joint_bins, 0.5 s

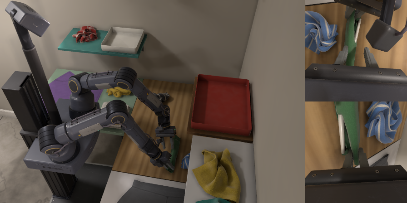R joints -25 77 -17 87 -127 20 56, 611 -50 773, 61 -4 -79, 79 -4 62, 13. L joints -24 72 -38 85 -101 -40 27, 581 62 815, 23 -45 -86, -96 5 -28, 40. Torso joints 567. Base. Camera 681 -927 2154, -13 70 -70, 99 16 -2

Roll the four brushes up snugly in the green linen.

128 128 128 128 128 128 128 15 140 137 141 111 129 108 129 63 128 128 128 128
